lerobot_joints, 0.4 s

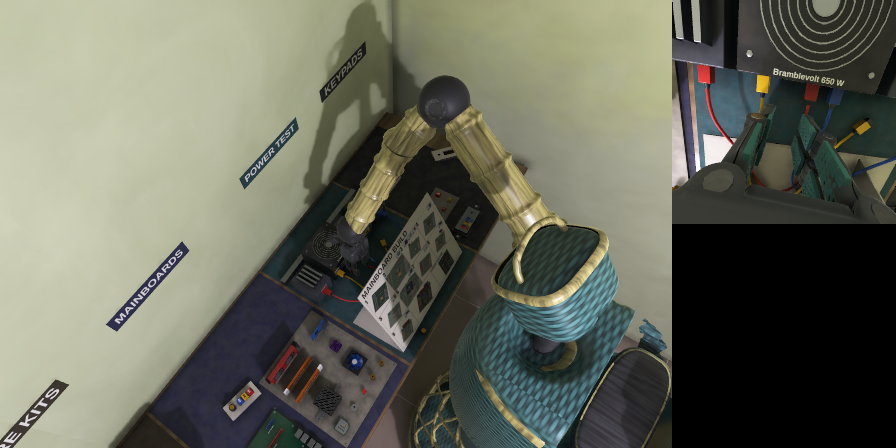R joints 130 9 25 117 -57 -29 65, 628 -68 95, 0 1 -100, -2 -100 -1, 33. Torso joints 732. Base. Camera 88 414 1513, 42 -33 -85, -75 -65 -11
{"j1.pos": 129.6, "j2.pos": 8.6, "j3.pos": 25.2, "j4.pos": 116.7, "j5.pos": -56.8, "j6.pos": -29.3, "j7.pos": 64.5, "grip.pos": 29, "t1.pos": 732.0, "forward.pos": 0.0, "left.pos": 0.0, "turn_left.pos": 0.0}

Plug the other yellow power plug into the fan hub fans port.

{"j1.pos": 131.8, "j2.pos": 12.0, "j3.pos": 17.8, "j4.pos": 118.7, "j5.pos": -54.2, "j6.pos": -26.3, "j7.pos": 72.7, "grip.pos": 37, "t1.pos": 730.5, "forward.pos": 0.0, "left.pos": 0.0, "turn_left.pos": 0.0}
